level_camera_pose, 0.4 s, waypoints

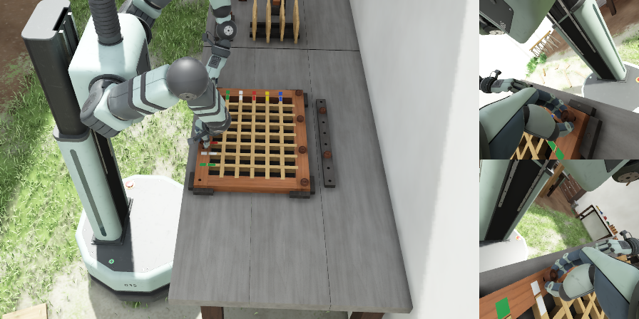R -104 1108 1026, -1 100 -2, -41 1 91, 17, tips 12 24 104, 20 55 106, 5 52 105, -8 35 49. L -92 1108 1287, -1 100 -1, 45 1 89, 17, tips 13 -24 105, 20 -55 105, 5 -52 104, -8 -35 49. Base. Camera 1160, 1 76 65, 100 -1 0
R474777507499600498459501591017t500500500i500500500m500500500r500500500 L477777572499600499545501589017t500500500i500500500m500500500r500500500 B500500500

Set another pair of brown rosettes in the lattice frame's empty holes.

R474778506499600499459501591002t501505499i500496499m500499500r500501499 L477778572499600499545501589002t501494499i499504499m500501500r499499499
